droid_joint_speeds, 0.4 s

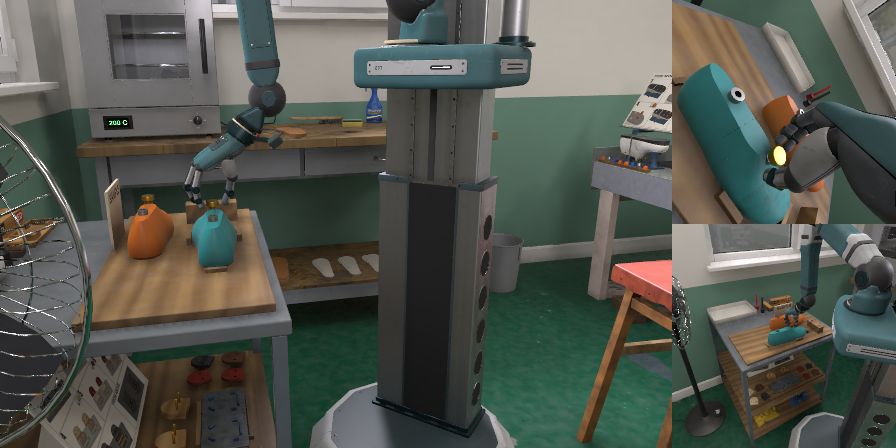R joints 45 57 129 -46 -18, 364 -298 111, -8 -18 -98, 86 -51 3, 35, tips 15 22 124, 24 72 125, 7 72 125. Torso joints 832. Base. Camera 1130 513 369, -80 -53 -28, -55 84 -1

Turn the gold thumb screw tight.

[0.00, -0.01, 0.00, 0.01, 0.00, 0.75, 0.000, 0.014, -0.002, 0.000, -0.018, 0.000, 0.001, -0.016, 0.001, 0.000, 0.000, 0.000, 0.000]
